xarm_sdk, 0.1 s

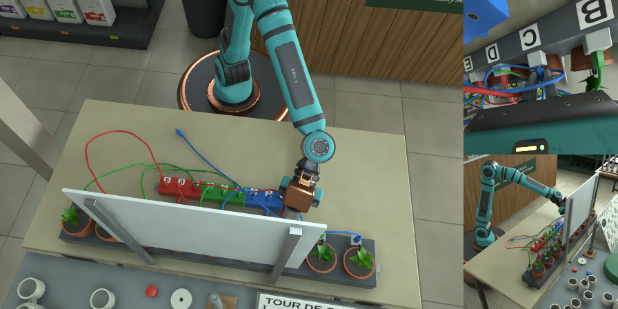R 826 283 99, 84 -22 -49, 25 97 -1, 15. Camera 1138 201 1023, -48 -10 -87, -17 99 -2
arm.set_servo_cartesian([826.1, 282.8, 98.6, -179.3, 60.6, 166.2])
arm.set_gripper_position(112)

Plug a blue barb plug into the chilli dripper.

arm.set_servo_cartesian([826.1, 282.6, 87.3, -179.5, 59.8, 166.2])
arm.set_gripper_position(0)
